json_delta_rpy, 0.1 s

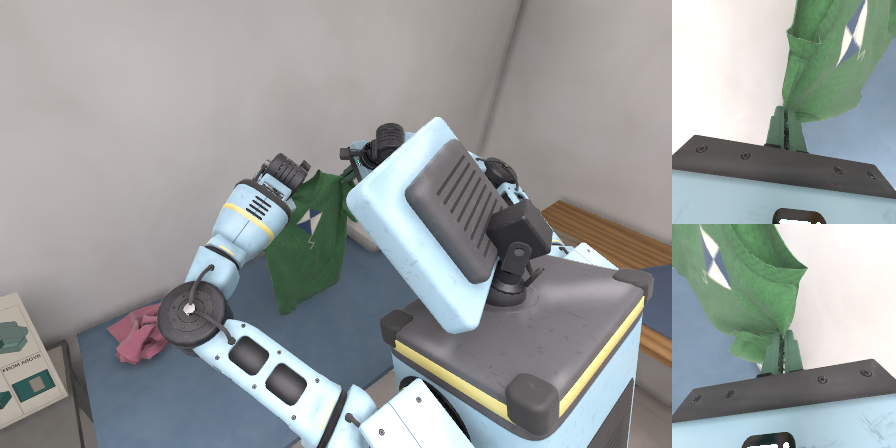R 630 -130 443, 68 10 -73, 73 -9 68, 4. L 630 123 441, 69 -10 -72, -73 -8 -68, 3. Base. Camera -63 443 911, 64 -51 -57, -61 -80 2

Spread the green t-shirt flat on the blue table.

{"right": {"position": {"x": 18.3, "y": -0.6, "z": -0.2}, "rotation": {"roll": 0.1, "pitch": -1.1, "yaw": -0.2}, "grip": 0.06}, "left": {"position": {"x": 18.3, "y": 0.4, "z": -0.4}, "rotation": {"roll": 0.1, "pitch": -1.1, "yaw": 0.2}, "grip": 0.05}}
